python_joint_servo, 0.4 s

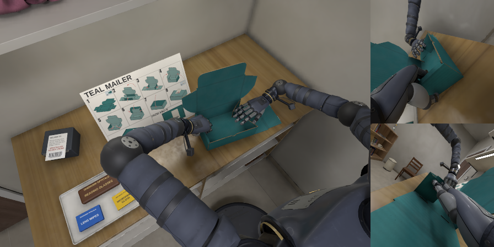R joints 50 36 -70 52 140 -79 -113, 511 -159 -7, -10 54 -84, -20 81 55, 29, tips 56 104 74, 27 142 98, 4 153 102, -18 145 97, -40 120 88. L joints 97 30 -139 91 4 16 61, 526 76 27, 20 -14 -97, 2 99 -14, 19, tips 15 -33 124, 21 -67 124, 4 -67 125, -12 -67 122, -28 -66 109. Torso joints 758. Base. Camera 145 311 870, 47 -19 -86, -39 -92 -1
right.servo_j([0.879, 0.628, -1.227, 0.916, 2.447, -1.388, -1.964])
right.gripper.move(0.029)
right.move_thumb(0.056, 0.104, 0.074)
right.move_index(0.027, 0.142, 0.098)
right.move_middle(0.004, 0.153, 0.102)
right.move_ring(-0.018, 0.145, 0.097)
right.move_little(-0.040, 0.120, 0.088)
left.servo_j([1.700, 0.517, -2.426, 1.591, 0.078, 0.285, 1.066])
left.gripper.move(0.019)
left.move_thumb(0.015, -0.033, 0.124)
left.move_index(0.021, -0.067, 0.124)
left.move_middle(0.004, -0.067, 0.125)
left.move_ring(-0.012, -0.067, 0.122)
left.move_little(-0.028, -0.066, 0.109)
torso.move(0.758)
base.move(0.000, 0.000, 0.000)

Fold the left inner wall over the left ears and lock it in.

right.servo_j([0.877, 0.628, -1.235, 0.920, 2.432, -1.373, -1.963])
right.gripper.move(0.027)
right.move_thumb(0.052, 0.105, 0.075)
right.move_index(0.030, 0.140, 0.097)
right.move_middle(0.004, 0.154, 0.102)
right.move_ring(-0.018, 0.145, 0.098)
right.move_little(-0.040, 0.119, 0.088)
left.servo_j([1.698, 0.518, -2.426, 1.584, 0.078, 0.291, 1.065])
left.gripper.move(0.032)
left.move_thumb(0.015, -0.024, 0.124)
left.move_index(0.021, -0.071, 0.125)
left.move_middle(0.004, -0.071, 0.125)
left.move_ring(-0.012, -0.071, 0.122)
left.move_little(-0.028, -0.073, 0.109)
base.move(0.000, 0.000, 0.001)
